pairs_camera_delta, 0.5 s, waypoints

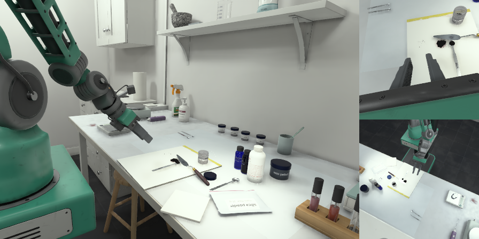R -124 64 793, 50 61 61, 65 21 -73, 31. Camera 348, 4 -97 -24

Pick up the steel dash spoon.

position x=+57 y=+47 z=-70 rotation rx=+0.5 ry=+5.0 rz=+0.5
